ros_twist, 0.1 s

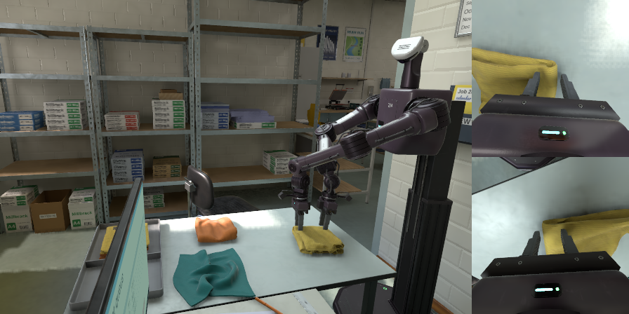R 389 80 36, 13 11 -99, -10 99 10, 42. L 503 92 34, -1 11 -99, 10 -99 -11, 42. Base. Camera 752 1347 662, 3 -97 -24, -100 -4 2

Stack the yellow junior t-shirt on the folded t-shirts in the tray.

right_twist: {linear: {x: -0.001, y: 0.013, z: -0.051}, angular: {x: 0.00, y: 0.00, z: 0.00}}
right_gripper: {position: 0.042}
left_twist: {linear: {x: 0.002, y: 0.002, z: -0.052}, angular: {x: 0.00, y: 0.00, z: 0.00}}
left_gripper: {position: 0.042}
cmd_vel: {linear: {x: 0.000, y: 0.000}, angular: {z: 0.00}}
